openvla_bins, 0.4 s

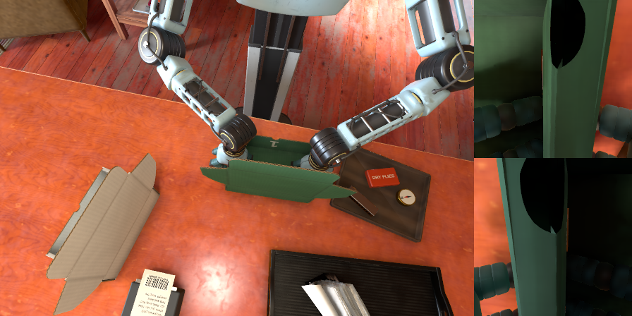R -24 23 787, -12 37 92, 98 19 5, 4, tips 19 -6 107, 19 14 106, -19 14 106, -19 -6 106. L 223 60 777, 6 39 92, 99 11 -11, 4, tips 19 8 107, 19 -12 107, -19 -13 107, -19 7 106. Base. Camera 744, 2 -39 -92

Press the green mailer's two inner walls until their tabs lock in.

127 129 133 128 128 128 0 128 128 128 128 128 128 128 128 128 128 128 128 128 130 133 128 128 128 0 128 128 128 128 128 128 128 128 128 128 128 128 128 128 128
